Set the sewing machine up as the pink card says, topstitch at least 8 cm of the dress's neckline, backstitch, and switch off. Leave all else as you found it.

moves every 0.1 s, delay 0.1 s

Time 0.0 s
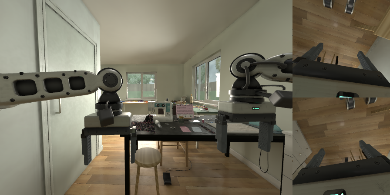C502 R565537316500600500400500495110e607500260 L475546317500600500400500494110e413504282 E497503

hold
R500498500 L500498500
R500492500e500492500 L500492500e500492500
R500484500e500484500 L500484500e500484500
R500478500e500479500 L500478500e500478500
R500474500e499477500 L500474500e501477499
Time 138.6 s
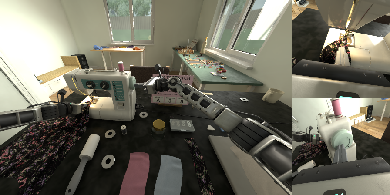C534 R484564375413525543544499590000e574562294 L402597375509550586599505487000e375538267 E506534

R497517520
R498508524
R498497522 L499501502
R497488519
R496481512
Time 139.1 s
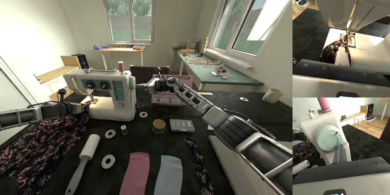C534 R485568384413525542543500590000e564561296 L402597376509550586599505487000e375538267 E506534

R496476505
R495475494 L499501500
R494478484
R493487477
R492497474
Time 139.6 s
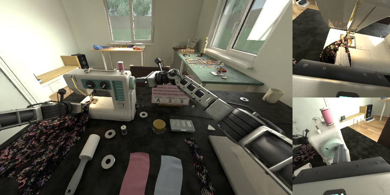C534 R485558383414526543544499590000e566556297 L402597376509550586599505487000e375538267 E506534

R492509475
R493518479
R494525488
R495528498
R496526509
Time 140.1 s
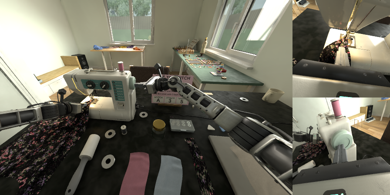C534 R484563375413525543544499590000e574561294 L401597376509550586599505487000e375538267 E506534

R497521517 L499501501
R498510522
R498501524 L499501501
R497490521
R497482515 L500501502
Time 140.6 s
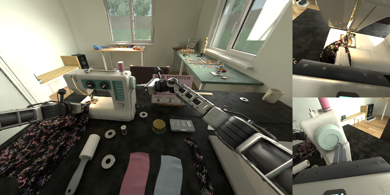C534 R485569384413525542543500590000e565562296 L401597376509550586599505487000e375538267 E506534

R496477506
R495475497
R494477487 L500501501
R493483479
R493494474
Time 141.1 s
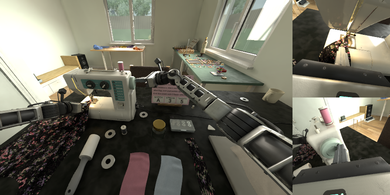C534 R485559384414526543544499590000e565556298 L402597376509550586599505487000e376538268 E506534

R492505473
R493516478
R493523485
R495528495
R496528505
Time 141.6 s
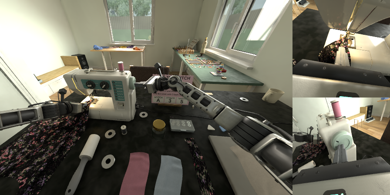C534 R484563375413525543544499590000e574560294 L402597377509550586599505487000e376538268 E506534

R497521515
R497513522
R498503524
R498493522
R497484516
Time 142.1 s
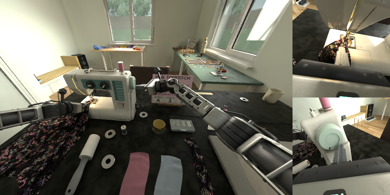C534 R485569383413525542543500590000e565562296 L402597376509550586599505487000e376538268 E506534

R496479510
R496484505
hold
hold
hold
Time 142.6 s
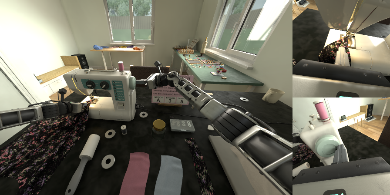C534 R485563387413526542543500590000e561556298 L402597376509550586599505487000e376538268 E506534

hold
hold
L499502500
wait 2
R496489495
R496481488 L499502501
R493482480
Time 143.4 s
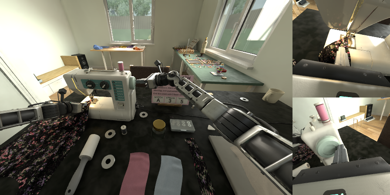C534 R485561386413526543544500590000e562556298 L402597376509550586599505487000e376538268 E506534

R493491475
R492503473 L499502501
R493513475
R493522483 L499502501
R494527493
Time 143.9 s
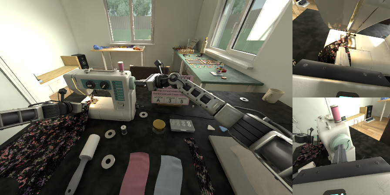C534 R484560376413525543545499589000e573558295 L401597377509550586599505487000e376538268 E506534

R496527504 L499502502
R497524513
R497515520 L498502501
R498507524
R498496523
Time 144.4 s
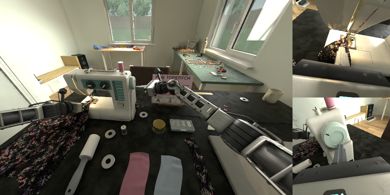C534 R485569380413525542543500590000e569563294 L401597377509550586599505487000e376538269 E506534

R497487519 L498502501
R497479511
R496475503
R495475492 L498502500
R493479483
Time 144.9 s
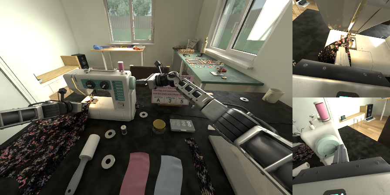C534 R485562386413526542544500590000e562556298 L401597377509550586599505487000e376538268 E506534

R493488476
R492498473
R493510475
R493519480
R494526490 L499502501
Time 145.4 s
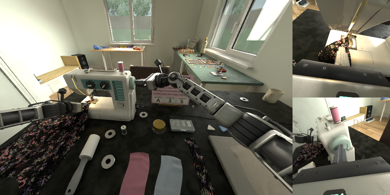C534 R484559376413525543545499589000e573558296 L401597377509550586599505487000e376538269 E506534

R495528499
R496526511 L499502502
R497519519
R498508523
R498499523 L499502501
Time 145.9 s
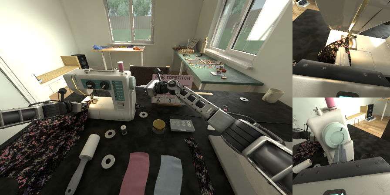C534 R484569380413525542544500590000e569563294 L401597378509550586599505487000e376538269 E506534

R497489520
R497482515
R496476505
R495475496
R494478486
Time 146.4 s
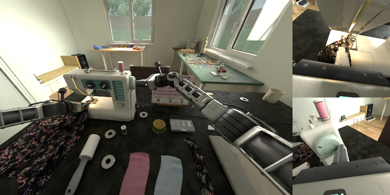C534 R485562386413526542544499590000e562556298 L401597378509550586599505487000e376538269 E506534

R493484478
R492495474
R492506474
R493517479
R494525486
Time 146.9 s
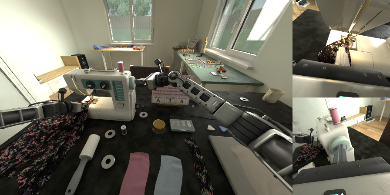C534 R484559377413525543545499589000e572557296 L401597378509550586599505487000e376538269 E506534

R495529497
R496528507
R497521517 L500502501
R497512522 L500502502
R498501524
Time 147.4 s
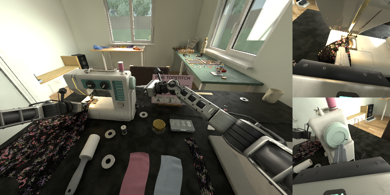C534 R484569379413525542544500590000e570563294 L401597378509550586599505487000e376538269 E506534

R497492522 L499502502
R497483516
R496478508
R495475498 L500502501
R494476490
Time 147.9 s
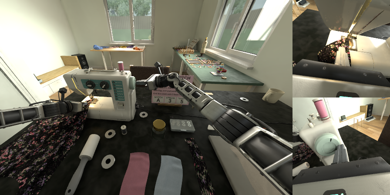C534 R485563387413526542544500590000e562556298 L401597378509550586599505487000e376538269 E506534

R494484490
L499502500
hold
hold
R495497488
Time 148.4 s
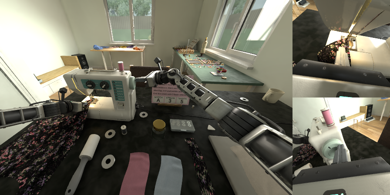C534 R485558384413526543544499590000e566555298 L401597379509550586599505487000e376538269 E506534

R494497478 L499502501
R493505473
R493514477
R494523485
R495527494
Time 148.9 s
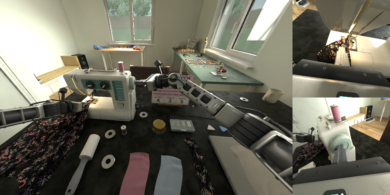C534 R484560376413525543545499589000e574558295 L401597379509550586599505487000e377538270 E506534

R496528505
R497524514 L499502501
R498515521
R498505524
R498494522 L498502500
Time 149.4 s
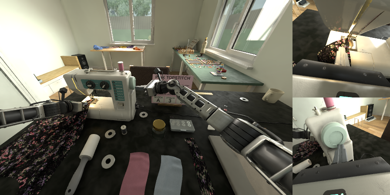C534 R485569381413525542543500590000e568563295 L401597379509550586599505487000e377538270 E506534

R497486518
R497479510
R496474502 L499502501
R495475492
R493479483 L498502501
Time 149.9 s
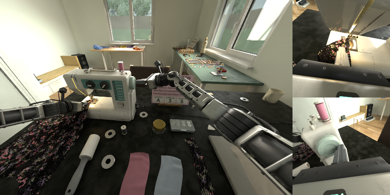C534 R485561386413526543544500590000e563556298 L400597379509550586599505487000e377538269 E506534

R493489476
R492499473 L499502501
R493511476 L499502501
R493520481
R494526490 L499502501
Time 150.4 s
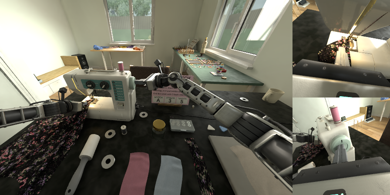C534 R484559376413525543545499590000e573557296 L400597379509550586599504487000e377538270 E506534

R495528500 L499502502
R497525512
R497518520
R498507524
R498498523
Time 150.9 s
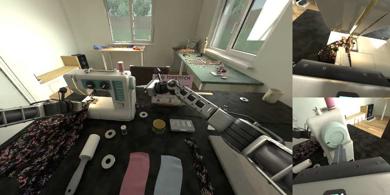C534 R484569380413525542544500590000e569563295 L400597380509550586599505487000e377538270 E506534

R497488519
R497480514
R496475504
R495474495
R494479485
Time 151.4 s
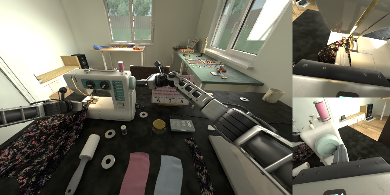C534 R485562386413526542544500590000e562556298 L400597380509550586599504487000e377538270 E506534

R493485477
R492497474
R492507474
R493518479
R494525487 L500502501
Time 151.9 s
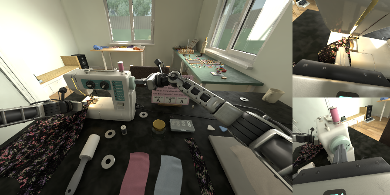C534 R484559377414525544545499589000e573557296 L400597380509550586599505487000e377538270 E506534

R495528498
R496527508 L499502502
R497520518 L499502502
R498511523
R498500524 L499499500
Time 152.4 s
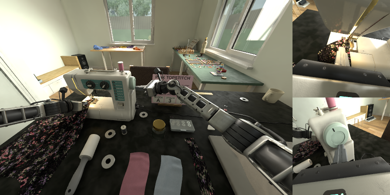C534 R484569379413525542543500590000e570563294 L400597380509550586599505487000e377538271 E506534

R497491522 L499496498
R497482515 L497493491
R496477507 L497493483
R495475497 L501495480
R494476487 L506498481
